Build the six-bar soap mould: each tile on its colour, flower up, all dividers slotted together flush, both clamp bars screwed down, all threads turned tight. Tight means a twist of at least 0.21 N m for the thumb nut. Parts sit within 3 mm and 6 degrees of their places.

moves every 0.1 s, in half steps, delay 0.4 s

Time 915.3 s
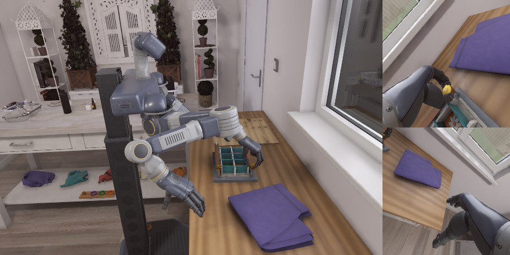C524 R487641410500600500599500486096t515488623i521606624m504606625r487607622l472604602e523584447 L564668512504600499414504550018t517469624i524437625m506436624r491460559l479460553e505648589

L503498503501600501500t500479493i498511496m500510496
L501498501500590500500t500479493i499510497r500499499l500499499
L501498501499574501500r500499499
L501498501499566501500
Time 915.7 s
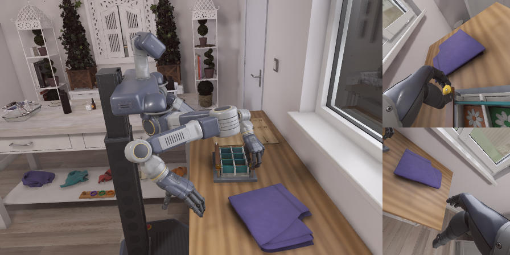C524 R487641410500600500599500486096t515488623i521606624m504606625r487607622l472604602e523584447 L564668513502600497472504596018t516470624i524437625m506436625r490459557l478459552e509644595

L500498500499550501500t500477492i498511497m500511496r500499499
L499496499500524500500
hold
hold
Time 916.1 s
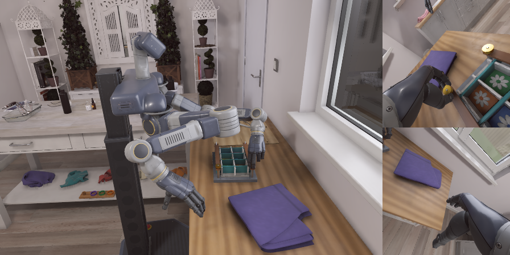C524 R487641410500600500599500486096t515488623i521606624m504606625r487607622l472604602e523584447 L564668513499600496535504594018t516470624i524437625m506436625r490458556l478458551e516631585

L499496499499486501500t500483495i498508498m500508497
L499498499500472503500t500494499i499503499m500503499
L500498500501450501500t500501500i500499500m500499500e489546553
L500498500500430500500t501502500i500497500m500498500
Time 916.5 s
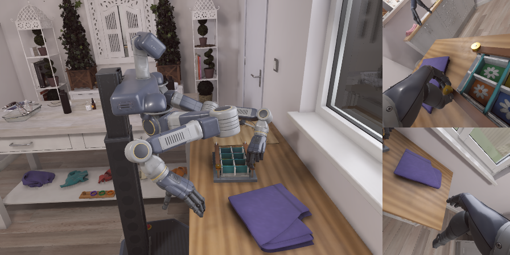C524 R487641411500600500599500486096t515488623i521606624m504606625r487607622l472604602e523584447 L564668513499600496551504586018t516470624i524438625m506436625r490457556l478458551e518623577

L499498501500420500500t500502500i500496500m500497500
L499498501500412500500t501503500i500496500m500496500
L497498500499406499500t500504500i500494500m500495500r500501504l500502504
L496496498499404499500m500497500l500501503
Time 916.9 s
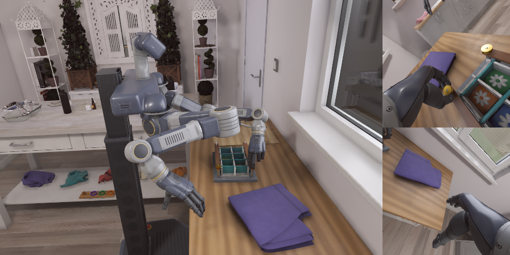C524 R487641410500600500599500486096t515488623i521606624m504606625r487607622l472604602e523584447 L565668513499600497518504598023t516473625i524436626m506434625r490457556l478458551e516633588

L497496500500404500500t499502500i500498500r500502507l501502506
L497498500500400500500r500500504l500500503
L497498500500396500500r500500504l500500503
L497498500500396500500r500500502l500500502
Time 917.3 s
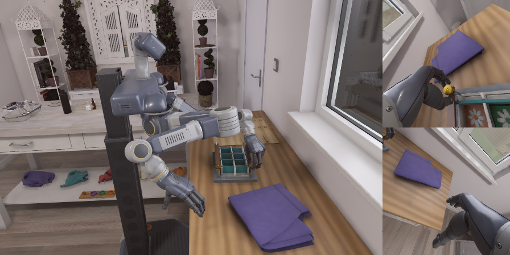C524 R487641410500600500599500486096t515488623i521606624m504606625r487607622l472604602e523584447 L565669513502600497459503591031t516476625i524430626m506430625r490458558l478459553e510642595

L499498501500394500500r500500502e508480425
L500498500501394499500r500500502
L500498500503394500500r500500502l501500501
L497500500501396501500r500501501
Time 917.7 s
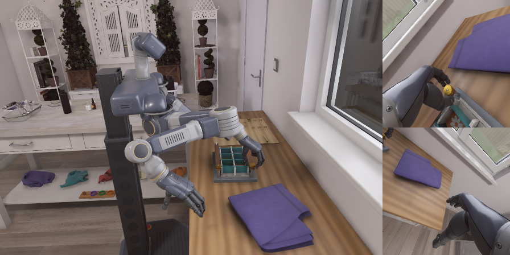C524 R487641410500600500599500486096t515488623i521606624m504606625r487607622l472604602e523584447 L564668512503600498407504537033t515477625i524430626m506429625r490459563l478460557e507647591

L496498501501402501500l500501501
L496498501503418500500l500501501
L496498501501438499500
L497498503500450500500
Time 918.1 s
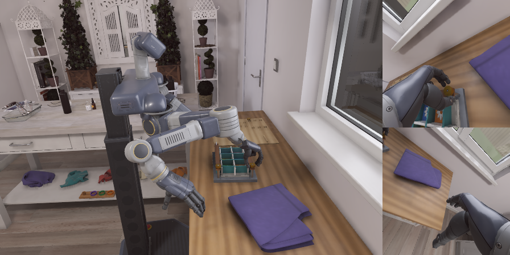C524 R487641410500600500599500486096t515488623i521606624m504606625r487607622l472604602e523584447 L565668512503600501409504459033t515477625i524430626m506429625r490459566l479460559e508642573

L498498504500454500500
L497498503500462500500
L496498501500480500500
L496498501500494500500
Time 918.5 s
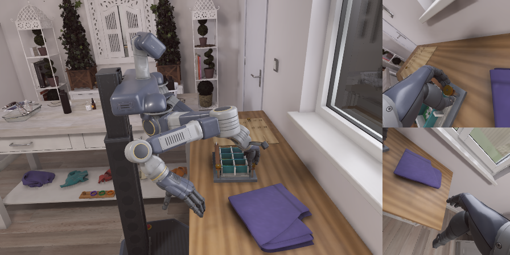C524 R487641410500600500599500486096t515488623i521606624m504606625r487607622l472604602e524584447 L565668512502600504449504414033t515477625i524430626m506429625r490460566l479461560e505627551

hold
hold
L497498506500504500500t500494500i500506500m500504500
L497498506500510500500
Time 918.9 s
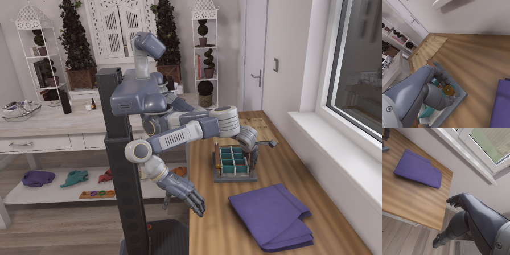C524 R487641410500600500599500486096t515488623i521606624m504606625r487607622l472604602e523584447 L565668512501600504466504406033t515477625i524430626m506429625r490460566l479461560e504619544

L496500504500522500500i500506500m500504500
L497500503499534499500t499500500i500504500m500504500
L498500504499550499500i500501500m500504501e514556560
L497500506500566500500t500498499i499502499m500499500
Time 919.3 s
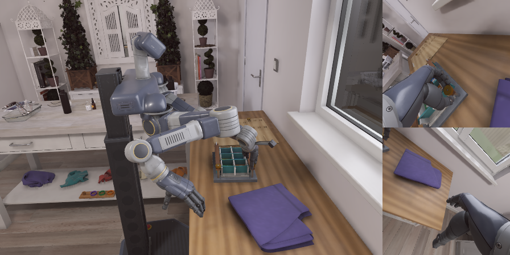C524 R487641410500600500599500486096t515488623i521606624m504606625r487607622l472604602e523584447 L565668512501600504463504407025t515474625i524434626m506432625r490460566l479461560e504621546

L496500504500584500500t501484496i499507498m500504498r500500499l500500499
L497498500500596500500t503472490i498513496m499510495r500500497l501500497
L497498503500602500500t503465486i498517494m499514494e504546599
L498496504500606500500i497517494m499514494r500500497l501499497
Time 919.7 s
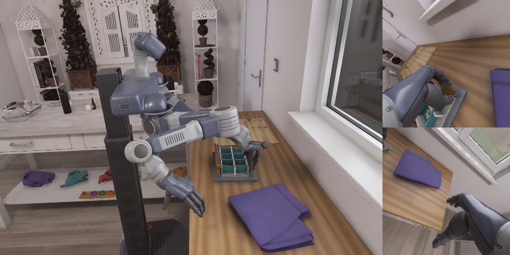C524 R487641410500600500599500486096t515488623i521606624m504606625r487607622l472604602e523584447 L565668513503600503437504423023t515474625i524436626m506436626r490460566l479461560e506630555

L500496503500608500500t502469487m500514494r500500497l501499497
L500496503499608499500t501471488m500513494
L500496503497606500500t501474490i497515495m501511495r500500497l500500498e501502569
L500498503499602501500t500478492i498513496m501510496r500500497l500500498
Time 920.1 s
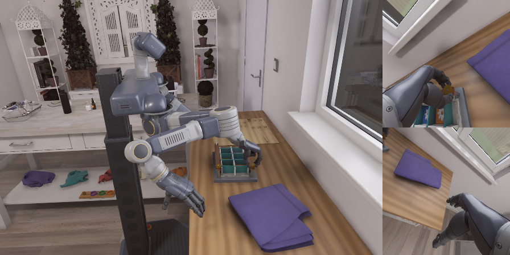C524 R487641410500600500599500486096t515488623i521606624m504606625r487607622l472604602e523584447 L564669512504600501401504486018t517469624i525437625m505436624r490460563l479461557e507643575

L500496503499600501500t500480493m501509496l500500498
L499496501497598500500t499482494i498512496r500499498l500499498
L499498501497598500500t500483494i498511496m500509496
L500498503499598501500t500483495i498510497m500509497l500499499
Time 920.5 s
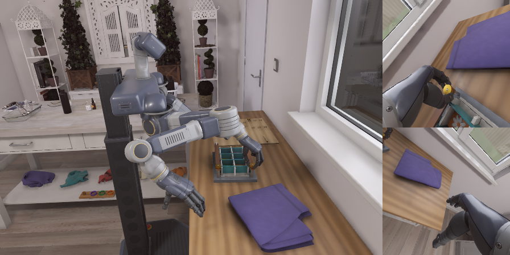C524 R487641410500600500599500486096t515488623i521606624m504606625r487607622l472604602e523584447 L564669513503600498421503562018t517469624i524437626m506436625r490460560l479460554e506647593

L500496500500590500500i498511497r499499499l500499499
L500496500500578500500t501479493i497513496m499512496
L499496501499568501500t502478492m499511496r499499499
L499496501499558501500t502479493i498511496m499510496r500499499
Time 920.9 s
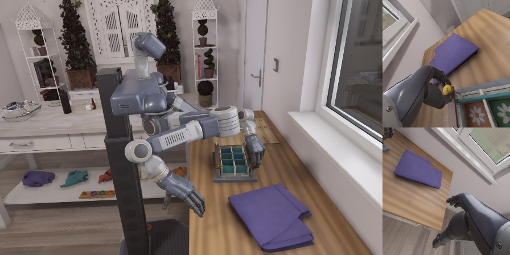C524 R487641410500600500599500486096t515488623i521606624m504606625r487607622l472604602e523584446 L564669513500600496494504600019t515470624i525437625m506435625r491459557l479459552e513638593

L497496500499536499500t501486496i499508498m500506498
Lr500498499
Lt500484495i498509497m500506497
L496496501500500500500t499487496i498508497
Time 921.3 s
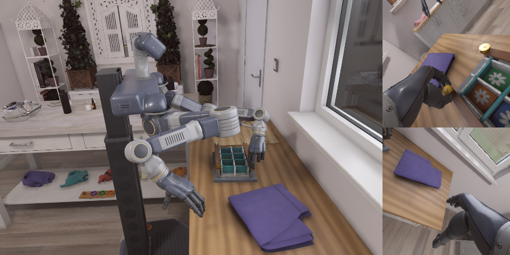C524 R487641410500600500599500486096t515488623i521606624m504606625r487607622l472604602e523584447 L565669513498600496541504591018t515470624i524437626m506436625r490458557l478458551e518628583

Li498507498m500505498
hold
Lt500484496i499508498m501506498
Lt501482495i499509497m500507497
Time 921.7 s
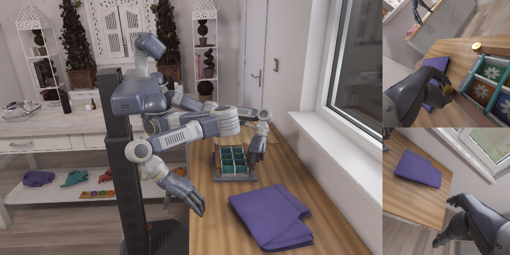C524 R487641411500600500599500486096t515488623i521606624m504606625r487607622l472604602e523584447 L565669513498600496550504587019t516471624i524437626m506436625r490457556l478458551e519622577

L499496501500494500500t500491498i499505499m500504499
L497496503500482500500t500501500i499500500m499500500
L497496503499464499500t500502500i499498500m500498500
L497498503500442500500t500503500i500497500m500497500e483556564
L497500503500426500500t500503500i500496500m500496500
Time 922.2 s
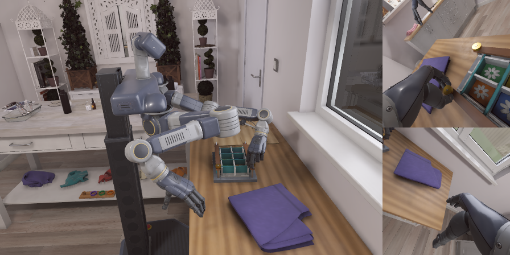C524 R487641410500600500599500486096t515488623i521606624m504606625r487607622l472604602e523584446 L565668513498600496549504587019t515471624i524438626m506436625r490457556l478458551e519623578

L497500503500414500500t500504500i500494500m500496500r500501502l500501501
L494498500500406500500r500504504l501503503e460564534
L496498498500402500500t500501500i500497499r500501505l500502505
L497498500499400499500i500500499m501499500r500501503
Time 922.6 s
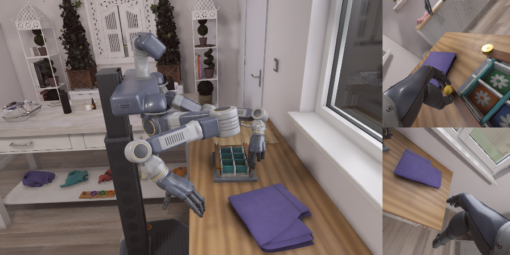C524 R487641410500600500599500486096t515488623i521606624m504606625r487607622l472604602e523584446 L565668512499600496525504597024t515474625i524435626m506434625r490457556l478458551e517631587

L497498500499398499500r500499505l500500502
L497498500499396501500l501500502
L497498500500394500500
L497498500500394500500r500500502
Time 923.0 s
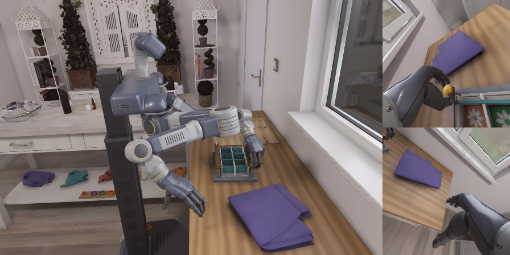C524 R487641410500600500599500486096t515488623i521606624m504606625r487607622l472604602e523584446 L564668513502600497457504590032t515477625i524429626m506430625r490459559l479461554e509644595

L499498501501394501500l500500502
L499500501501394501500r500501501
L497500500503394500500r500501501l500500502
L496498501503396500500e503436397
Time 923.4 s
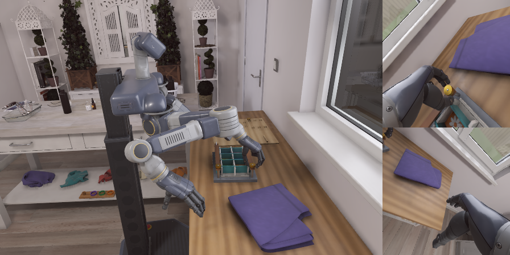C524 R487641410500600500599500486096t515488623i521606624m504606625r487607622l472604602e523584447 L564668512504600498406504533032t515477625i524430625m506430625r490459564l479461557e505648588

L496498501501410501500
L496498501501432501500
L496498501500446500500
L497498503500450500500
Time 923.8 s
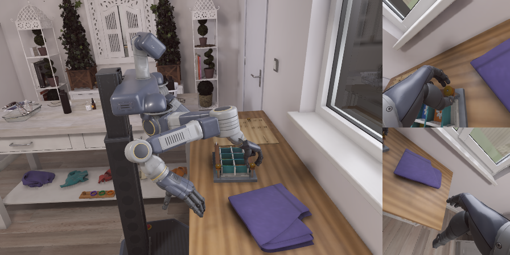C524 R487641410500600500599500486096t515488623i521606624m504606625r487607622l472604602e523584447 L565668512504600501415504447032t515477625i524430625m506430625r490459566l478461559e506638563

L497498503500460500500
L496498501500478500500
hold
hold
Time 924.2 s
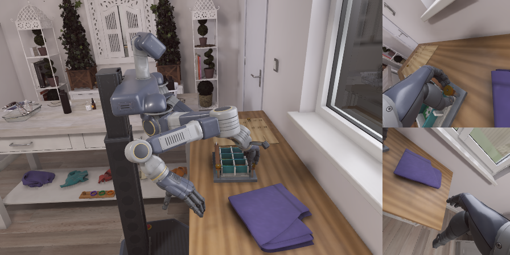C524 R487641410500600500599500486096t515488623i521606624m504606625r487607622l472604602e523584447 L565668512502600503453504412032t515477625i524430625m506430625r490460566l478461560e505625548

hold
L497498506500506500500t500494499i500504500m500505500
L496498504500510500500
L498500504500520500500t500495500i500504500
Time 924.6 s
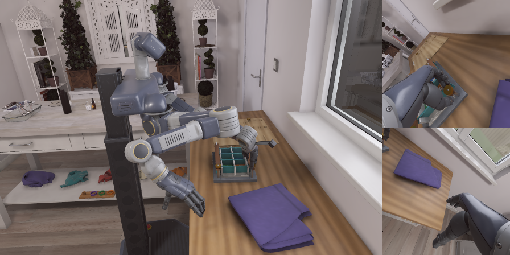C524 R487641410500600500599500486096t515488623i521606624m504606625r487607622l472604602e523584447 L565668512502600504466504406032t515477625i524430625m506430625r490460566l478461560e504619544

L498500504500534500500t500499500i500504500m500505500
L497500506500552500500t500502500i500504500
L496500504500568500500i500504500m499500500
L497500503500584500500t501486497i499504499m500504498r500500499l501500499
